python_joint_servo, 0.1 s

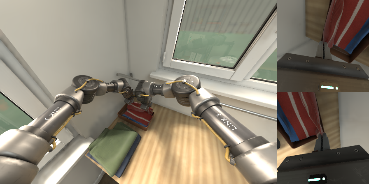R joints 91 -9 -120 59 -67 -11 97, 664 -49 163, 40 -20 -89, 80 -39 45, 3. L joints 88 4 -121 55 -42 -2 33, 738 90 146, 44 -11 -89, -80 40 -45, 2. Torso joints 799. Base. Head 3 39. Camera 136 4 746, 78 4 -63, 5 -100 0
right.servo_j([1.583, -0.150, -2.087, 1.033, -1.178, -0.195, 1.692])
right.gripper.move(0.003)
left.servo_j([1.539, 0.071, -2.114, 0.958, -0.742, -0.042, 0.568])
left.gripper.move(0.002)
torso.move(0.799)
base.move(0.000, 0.000, 0.000)
head.move(0.051, 0.680)

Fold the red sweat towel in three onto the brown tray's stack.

right.servo_j([1.604, -0.152, -2.094, 1.026, -1.188, -0.211, 1.685])
right.gripper.move(0.005)
left.servo_j([1.546, 0.072, -2.102, 0.952, -0.711, -0.062, 0.562])
left.gripper.move(0.000)
